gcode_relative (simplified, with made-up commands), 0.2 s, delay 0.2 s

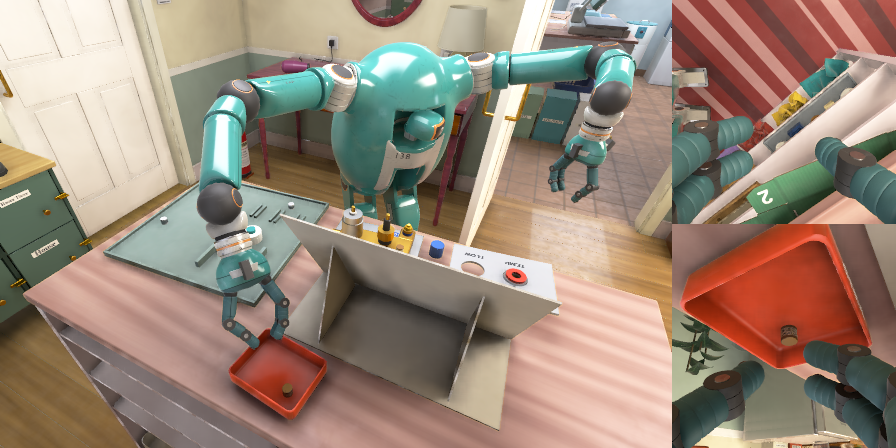R 645 -558 934, 62 13 -77, -22 97 -1, 23, tips 0 -20 145, 12 20 146, -12 20 147. L 488 245 979, 0 0 -100, 100 0 0, 36, tips 0 27 145, 12 -26 146, -12 -26 147. Base. Camera 1046 -571 1460, -76 26 -60, 32 95 1

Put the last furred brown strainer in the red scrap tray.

T1 G91 G1 X-51.7 Y2.2 Z11.7 A-0.3 B1.8 C0.2 S23.2
T2 G91 G1 X0.0 Y0.0 Z0.0 A0.0 B0.0 C0.0 S36.6
